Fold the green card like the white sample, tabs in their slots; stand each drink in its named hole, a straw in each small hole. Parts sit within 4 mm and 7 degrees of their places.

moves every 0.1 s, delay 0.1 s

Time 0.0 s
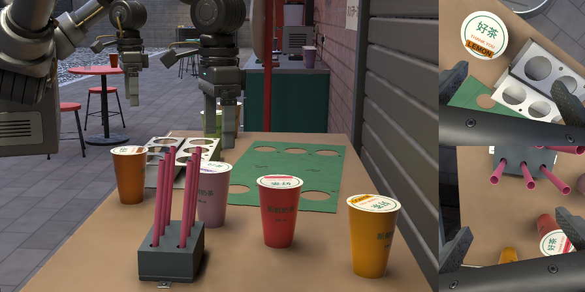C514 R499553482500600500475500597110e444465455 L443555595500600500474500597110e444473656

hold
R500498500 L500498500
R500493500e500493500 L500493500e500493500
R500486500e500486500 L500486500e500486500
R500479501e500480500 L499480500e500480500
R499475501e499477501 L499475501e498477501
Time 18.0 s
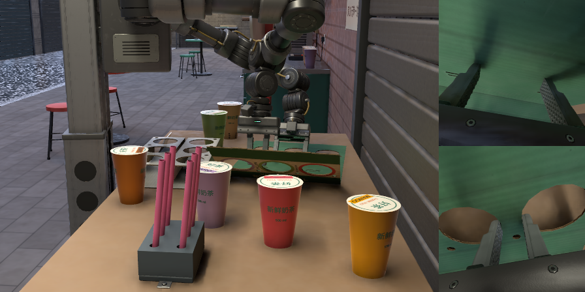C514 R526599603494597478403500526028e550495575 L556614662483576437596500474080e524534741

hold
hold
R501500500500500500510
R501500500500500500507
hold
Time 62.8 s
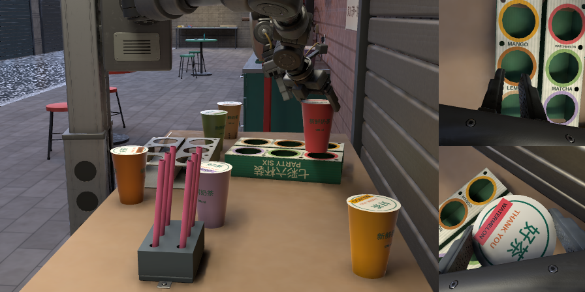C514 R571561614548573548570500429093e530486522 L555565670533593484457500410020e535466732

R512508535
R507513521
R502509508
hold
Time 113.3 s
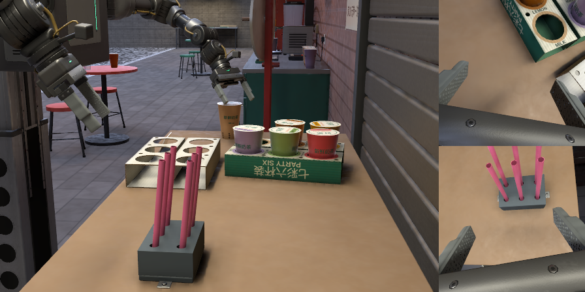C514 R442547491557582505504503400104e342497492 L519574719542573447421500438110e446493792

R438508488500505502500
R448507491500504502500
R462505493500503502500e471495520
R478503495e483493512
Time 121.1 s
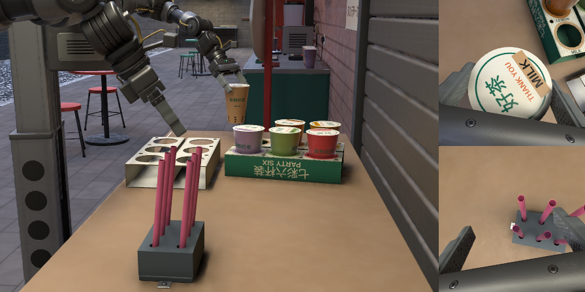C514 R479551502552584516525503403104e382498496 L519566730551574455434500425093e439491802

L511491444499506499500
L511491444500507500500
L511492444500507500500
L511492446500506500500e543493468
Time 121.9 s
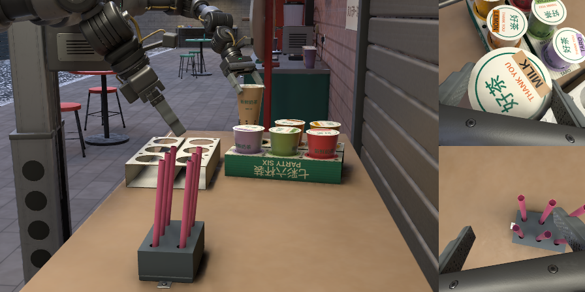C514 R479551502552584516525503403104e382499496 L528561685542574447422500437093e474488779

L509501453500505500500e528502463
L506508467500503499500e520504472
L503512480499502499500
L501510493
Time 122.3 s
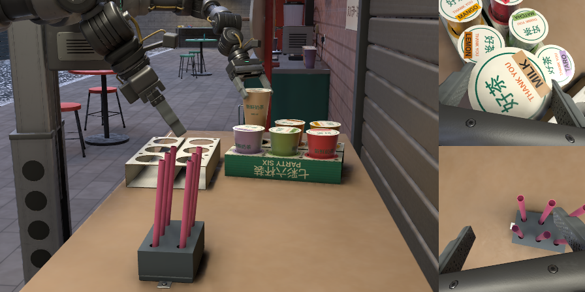C514 R479552501552584517525503403104e382498496 L532563668539574445418500442093e486489764

hold
hold
hold
hold
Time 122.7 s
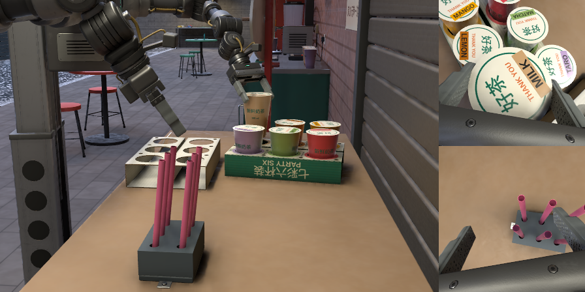C514 R479551502552584517525503403104e382499496 L532565667539573444418500443093e487492762

hold
L499509501
L499521501
L498532501501500501500
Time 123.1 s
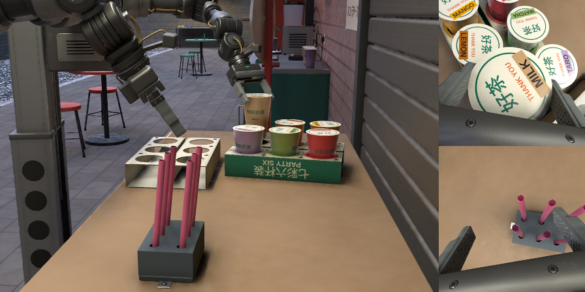C514 R479551502552584517525503403104e382499496 L532567667539573444418500443093e487492762

L499534501
L499531500
L499526500
L499519500
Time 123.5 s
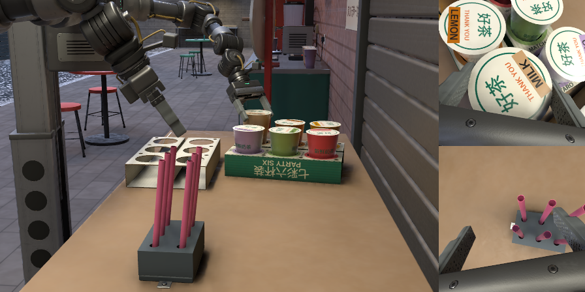C514 R479551502552584517525503403104e382499496 L532581667539574444418500443093e487502761

L498515501
L499507501
L499502501
hold
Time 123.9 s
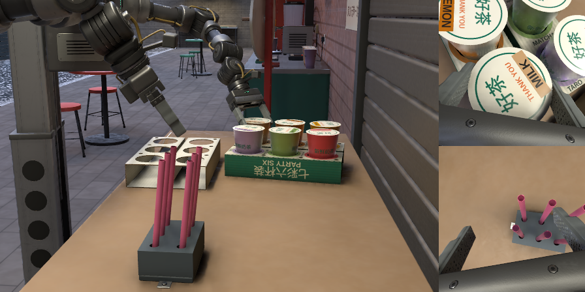C514 R479551502552584517525503403104e382499496 L532586667539574444418500443093e486507760

hold
R500500500500500500460 L500500500500500500511
R500500500500500500460
R500500500500500500460
R500500500500500500460
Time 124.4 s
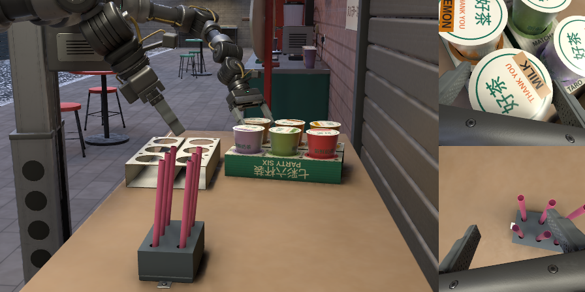C514 R479551502552584517525503403081e382499496 L532586667539573444418500443104e486507760

R500499500500500500460
R500499500500500500470
hold
hold
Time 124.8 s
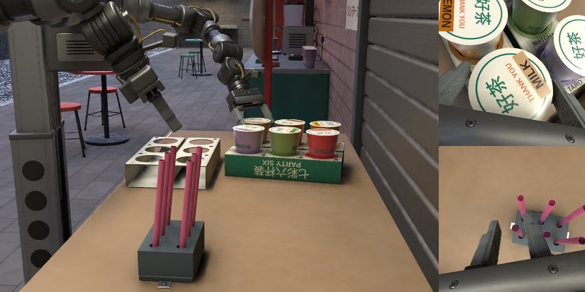C514 R479551502552584517525504403030e382499496 L532586667539574444418500443104e486507760

R500503501 L500494500
R500507501 L500484500
R500510500500500499500 L499473506500499500500e500476507
R500510500 L498466515500496500500e496471513
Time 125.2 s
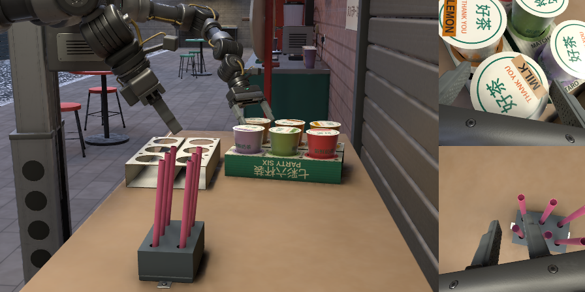C514 R479553502552584517525504403030e382499496 L532582667539574444418500443104e486506760

R500508500 L496463529500492501500e488469524
L494465544501489501500e479472534
L493467554501486501500
L493469557501485501500
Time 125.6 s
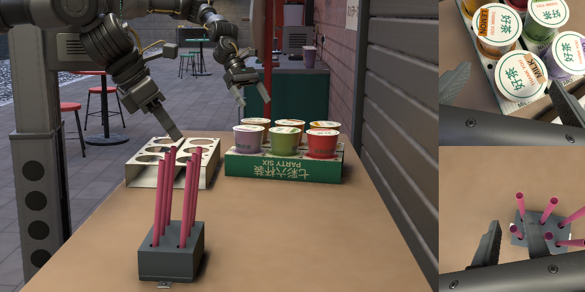C514 R479556502553583517525503403030e382500497 L530567683546574451427500431104e479491773

L493469557500485502500
L493468557500485502500
L493470555501485501500e464475529
L493473550501487501500
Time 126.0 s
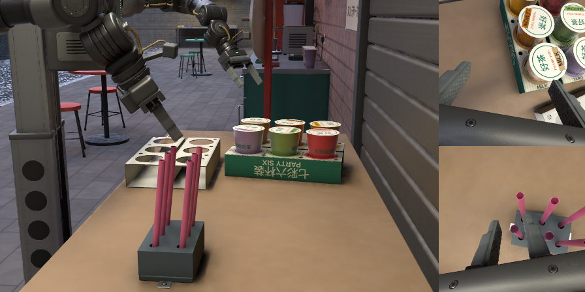C514 R479556502553583517525503403030e382500497 L527554706554575462443499418104e465482787

L494478541501489501500
L496484530501492501500
L498491518500495501500
L500496509
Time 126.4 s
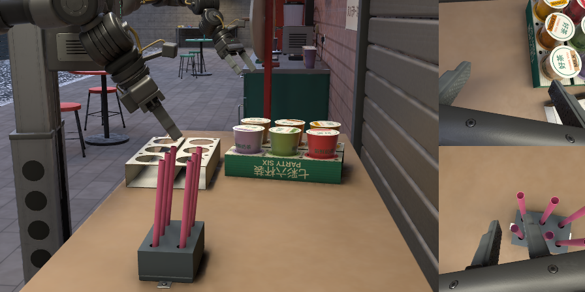C514 R479556502553583517525503403030e382500497 L525547719557576469453499412104e456478793

L501499502500499500500
hold
hold
R501507501
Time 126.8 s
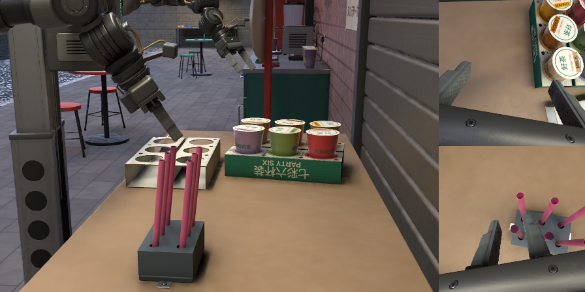C514 R479556502553583517525503403030e382500497 L525547719557576469454499411104e455478793

R501514501501500501500
R501519501
R499519500
R498519500e498508502
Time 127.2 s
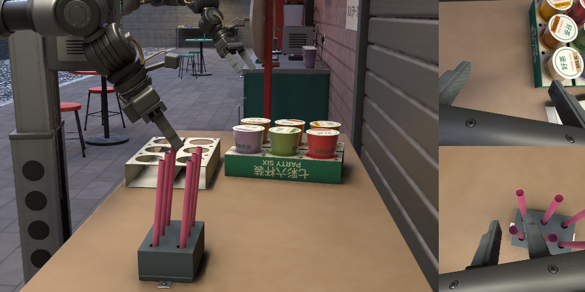C514 R480562502552584517525504403030e382501497 L525547719557576469454499411104e455478793

R497516500e498508502
R498509501
R499504500
R500500500
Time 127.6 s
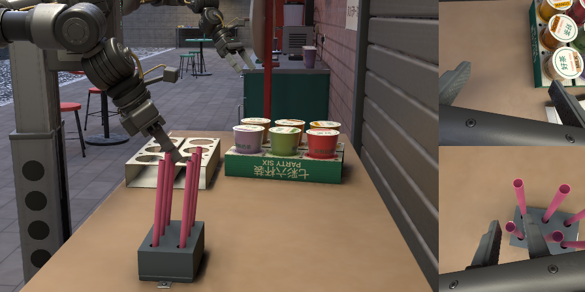C514 R479567502552583517525504403030e382503497 L525547719557576469454499411104e455478793

hold
hold
R500500500500500500480
hold
hold
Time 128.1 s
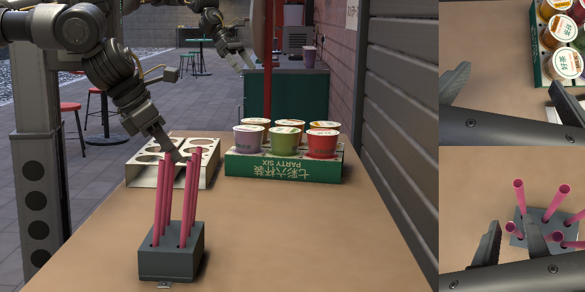C514 R479567502552583517525504403017e382503497 L525547719557576469454499411104e455478793

hold
R500495500
R501488500
R502477500
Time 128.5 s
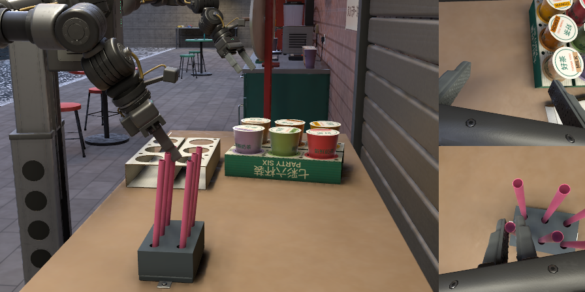C514 R479566502552583517525504403011e382503497 L525547719557576469454499411104e455478793

R503466500e504490497
R510462507499499500500e512490494
R521464518498498499500
R534472531497496498500
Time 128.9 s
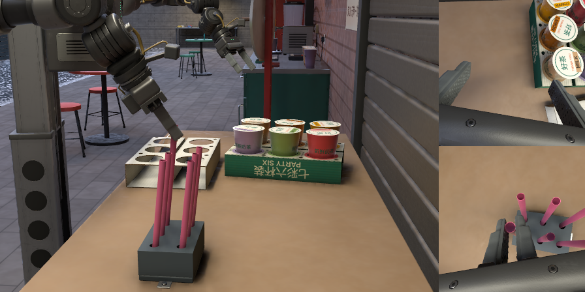C514 R482552504553583517526503403011e386498495 L525547719557576469454499411104e455478793

R544481541496495498500
R548488547495494497500
R548491550495494497500
R547490552495494497500
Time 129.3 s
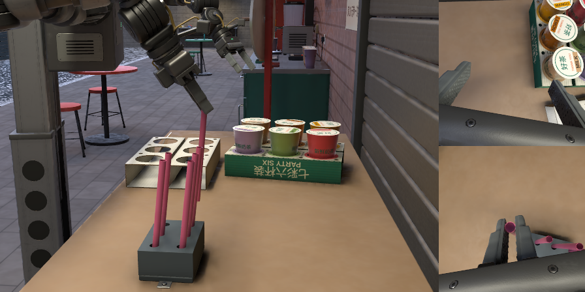C514 R497546518554583516531498405011e401495490 L525547719557576469454499411104e455478793

R546489553495494497500
R545489554495495496500
R544490555495495496500
R543490555495495497500e578484520
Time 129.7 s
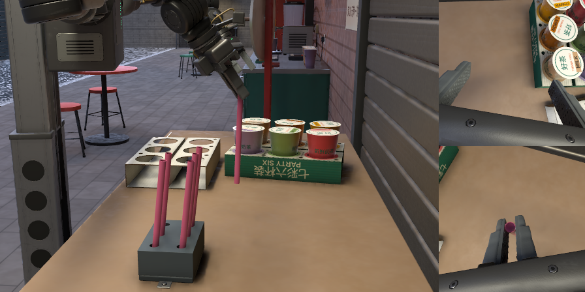C514 R515542538556582514539490408011e431489489 L525547719557576469454499411104e455478793

R542490556496494497500
R541488557496495497500
R538490559496495497500
R536490560495495497500e566480546
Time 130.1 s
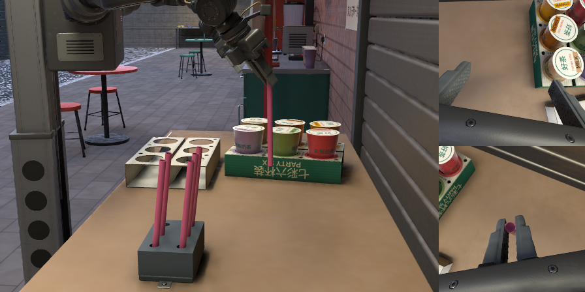C514 R532538561558580514545483412011e462483499 L525547719557576469454499411104e455478793

R535490560495495497500e559474551
R534489561495495497500e552470555
R533489562496495497500e546470560
R531489562496495497500e540476561
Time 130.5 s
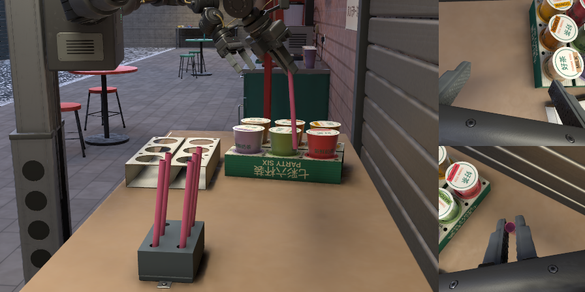C514 R549533588560579512550474418011e491470525 L525547719557576469454499411104e455478793

R529489562496495497500e535483562
R527490563496495497500
R527490563496495497500
R526491565496495497500
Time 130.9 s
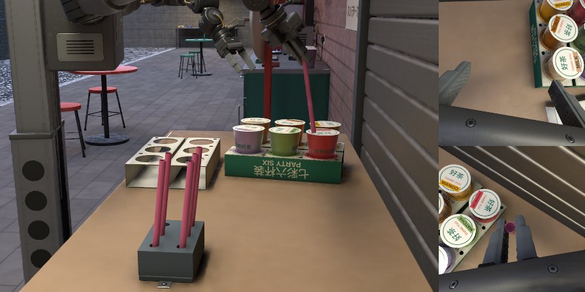C514 R561529613562577512555468423011e504465551 L525547719557576469454499411104e455478793

R524493565496495497500
R522495567496495497500
R521497568496495497500
R518499568496495497500
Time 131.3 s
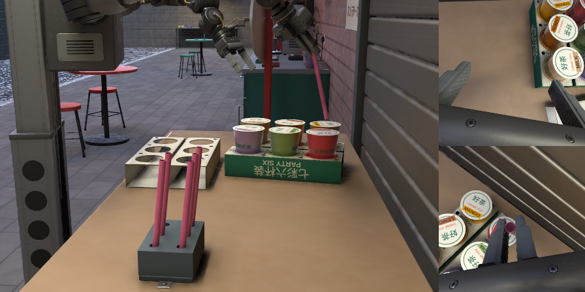C514 R571527639564576511558461429011e510464578 L525547719557576469454499411104e455478793

R517500568496495497500e497501573
R515503567496495497500e493507574
R514507568496495497500e488515576
R511522561496496498500e485527570
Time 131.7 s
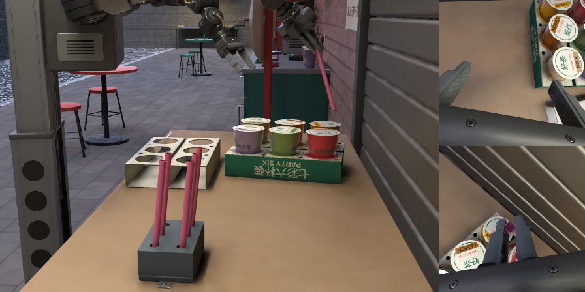C514 R577527664566574511561456434011e509465600 L525547719557576469454499411104e455478793

R508538550497497498500
R507550532498497498500
R509550511
R511543495
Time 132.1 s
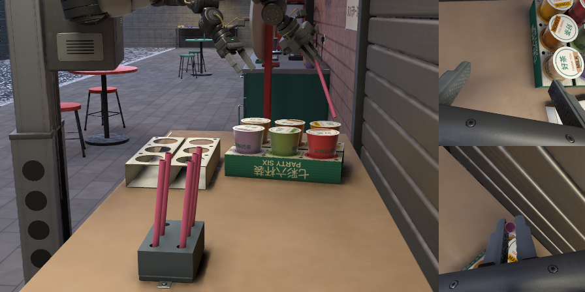C514 R580540685567573511563451440011e503478625 L525547720557576469454499411104e455478793

R510533488
R507521489
R503510494
hold
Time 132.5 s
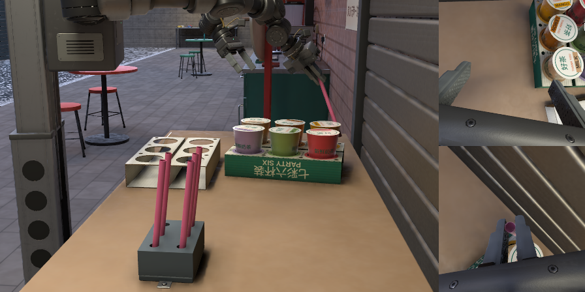C514 R584554682567573511563451440011e504487625 L525547719557576469454499411104e455478793

hold
hold
hold
hold
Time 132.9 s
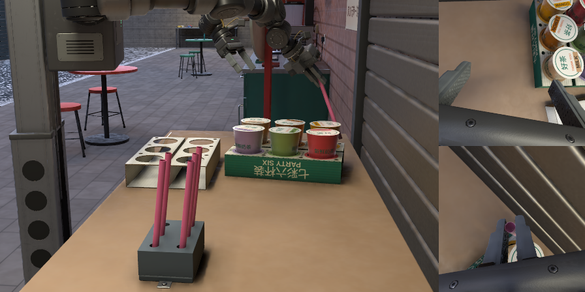C514 R584555682567573511563451440011e504488625 L525547719557576469454499411104e455478793

R500499499
R500499499
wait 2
R501505499
R501510499
